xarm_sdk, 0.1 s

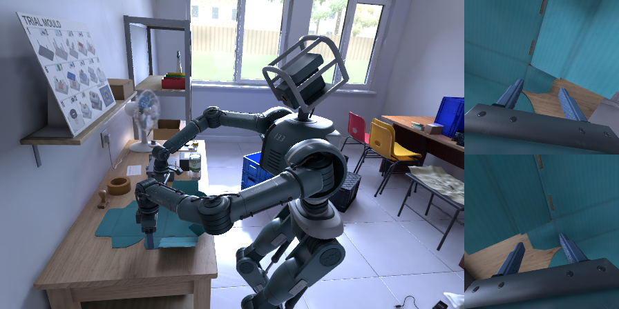R 559 -194 34, -1 7 -100, 7 100 7, 70. L 556 94 39, 1 -6 -100, -10 99 -6, 70. Base. Camera 370 893 703, -10 -92 -38, -99 9 6
right.set_servo_cartesian([559.3, -193.9, 33.9, 176.1, -1.0, 175.9])
right.set_gripper_position(543)
left.set_servo_cartesian([556.1, 94.3, 39.0, -176.3, -0.1, -174.1])
left.set_gripper_position(544)
base.move(0.0, 0.0, 0.0)

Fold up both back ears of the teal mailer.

right.set_servo_cartesian([559.6, -193.8, 11.9, 176.1, -0.9, 175.9])
left.set_servo_cartesian([556.4, 93.9, 16.6, -176.3, 0.0, -174.1])
base.move(0.1, 0.1, 0.0)
